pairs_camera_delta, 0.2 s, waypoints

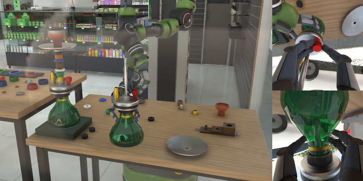R -43 117 1176, 21 71 -68, 97 -8 22, 60, tips 0 -38 145, 12 45 146, -12 35 146. L -2 -1 1143, -9 98 15, 85 16 -51, 21, tips 0 19 146, 12 -19 147, -12 -18 147. Base. Camera 1277, 0 -95 -31

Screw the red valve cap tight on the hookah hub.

R: position x=+0 y=+1 z=+0 rotation rx=+0.1 ry=+0.0 rz=+0.1 grip=-15 thumb thumb_x=+0 thumb_y=+32 thumb_z=-8 index index_x=+0 index_y=-25 index_z=-4 middle middle_x=+0 middle_y=-26 middle_z=-8 | L: position x=+1 y=+1 z=+0 rotation rx=+0.1 ry=+19.5 rz=+6.3 grip=-15 thumb thumb_x=+0 thumb_y=-4 thumb_z=-2 index index_x=+0 index_y=+5 index_z=-2 middle middle_x=+0 middle_y=+3 middle_z=-2
